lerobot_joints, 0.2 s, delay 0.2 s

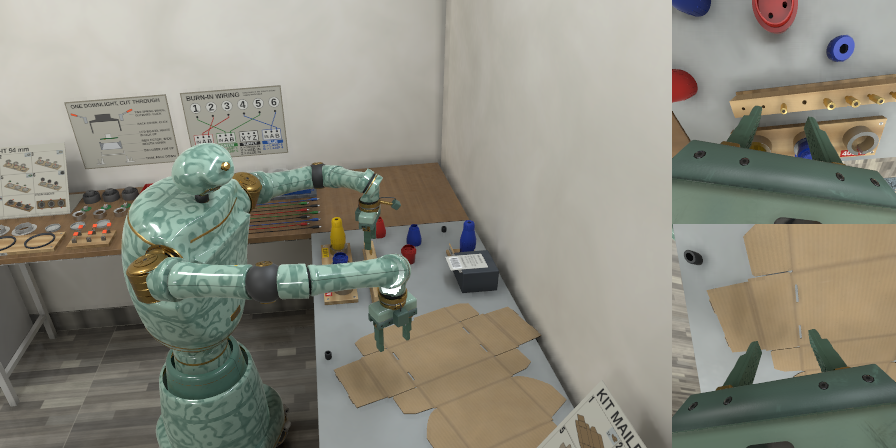R joints 113 4 -109 37 -103 105 -140, 682 -117 110, 0 0 -100, 68 73 0, 66. L joints 79 64 -56 108 131 -131 -89, 490 352 92, -1 0 -100, 5 -100 0, 60. Torso joints 211. Base. Camera 941 -1133 1045, -31 81 -49, 94 32 -6
{"right_j1.pos": 112.9, "right_j2.pos": 4.5, "right_j3.pos": -108.6, "right_j4.pos": 36.8, "right_j5.pos": -103.4, "right_j6.pos": 104.6, "right_j7.pos": -139.8, "right_grip.pos": 60, "left_j1.pos": 79.0, "left_j2.pos": 63.8, "left_j3.pos": -55.9, "left_j4.pos": 108.1, "left_j5.pos": 131.4, "left_j6.pos": -131.3, "left_j7.pos": -89.3, "left_grip.pos": 55, "t1.pos": 210.8, "forward.pos": 0.0, "left.pos": 0.0, "turn_left.pos": 0.0}

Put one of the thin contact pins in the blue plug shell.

{"right_j1.pos": 112.9, "right_j2.pos": 4.5, "right_j3.pos": -108.6, "right_j4.pos": 36.8, "right_j5.pos": -103.4, "right_j6.pos": 104.6, "right_j7.pos": -139.8, "right_grip.pos": 60, "left_j1.pos": 75.6, "left_j2.pos": 63.7, "left_j3.pos": -54.9, "left_j4.pos": 108.0, "left_j5.pos": 127.6, "left_j6.pos": -128.5, "left_j7.pos": -91.7, "left_grip.pos": 19, "t1.pos": 210.8, "forward.pos": -0.1, "left.pos": 0.0, "turn_left.pos": 0.0}
